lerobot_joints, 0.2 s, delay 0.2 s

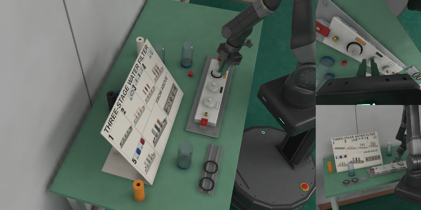R joints 48 31 115 32 29 -80, 293 -252 104, 29 7 -95, -8 100 5, 12. Torso joints 509. Base. Camera 989 609 1248, -25 -56 -79, -91 41 -1
{"j1.pos": 47.6, "j2.pos": 30.9, "j3.pos": 115.1, "j4.pos": 32.4, "j5.pos": 29.2, "j6.pos": -79.6, "grip.pos": 11, "t1.pos": 509.0, "forward.pos": 0.0, "left.pos": 0.0, "turn_left.pos": 0.0}

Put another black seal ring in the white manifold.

{"j1.pos": 21.8, "j2.pos": 25.2, "j3.pos": 121.5, "j4.pos": 20.8, "j5.pos": 19.2, "j6.pos": -36.3, "grip.pos": 11, "t1.pos": 508.9, "forward.pos": 0.0, "left.pos": 0.0, "turn_left.pos": 0.0}
